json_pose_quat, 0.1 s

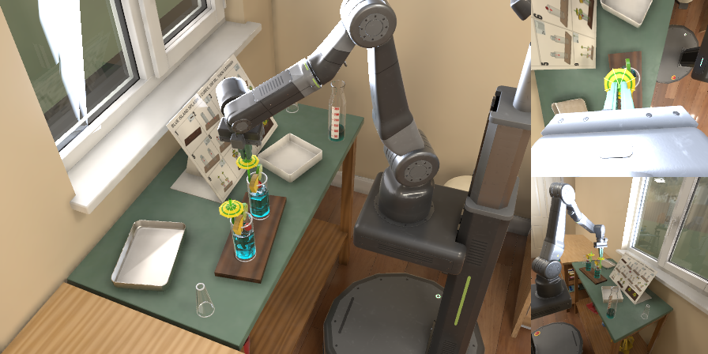R 479 127 239, 4 -21 -98, -99 -17 0, 5. Base. Camera -104 1158 1220, 34 -66 -67, -91 -41 -6
{"arm": {"position": [0.479, 0.127, 0.239], "rotation": [0.067, 0.760, -0.641, 0.081], "gripper": 0.005}, "base": [0.000, 0.000, 0.000]}

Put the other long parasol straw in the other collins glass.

{"arm": {"position": [0.478, 0.128, 0.227], "rotation": [0.067, 0.760, -0.641, 0.082], "gripper": 0.004}}
